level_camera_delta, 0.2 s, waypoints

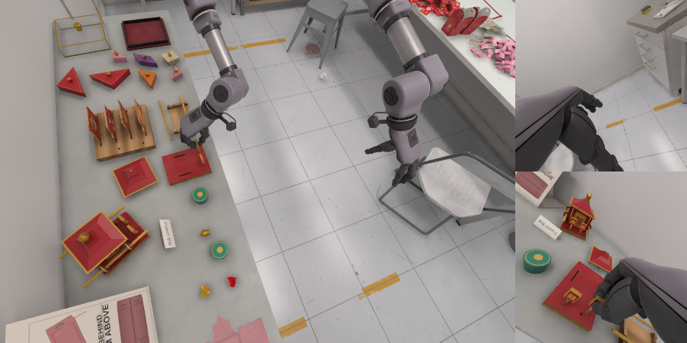R -133 683 414, -3 100 -1, -93 -4 -36, 3, tips 15 38 124, 21 55 125, 5 56 125, -12 42 56, -28 39 52. L 427 568 303, 0 100 0, -58 0 82, 96, tips 15 12 123, 26 -105 124, 5 -106 125, -16 -106 122, -40 -102 103. Base. Camera 1570, 9 90 42, 99 -10 0

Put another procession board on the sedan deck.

R504502500500500500497t501509497i500495498m500497498r500499500l500500500 L500500500 B500500500
